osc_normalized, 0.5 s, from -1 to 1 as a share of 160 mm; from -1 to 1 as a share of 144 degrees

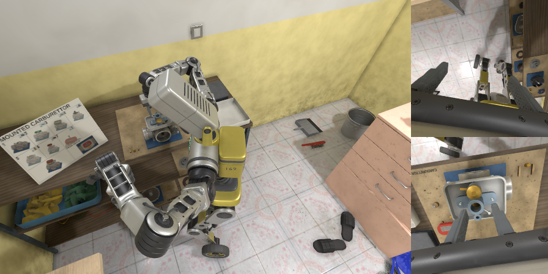R 342 -286 227, 0 1 -100, 87 50 1, 43. L 336 223 277, 0 0 -100, 0 -100 0, 110. Base. Camera 3 586 1057, 5 -64 -76, -100 -5 -1

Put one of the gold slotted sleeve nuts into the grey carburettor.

[0.468, 0.417, -0.201, -0.002, 0.001, 0.275, 0.22, 0.000, 0.000, 0.000, 0.000, 0.000, 0.000, -1.00, 0.000, 0.000, 0.000]
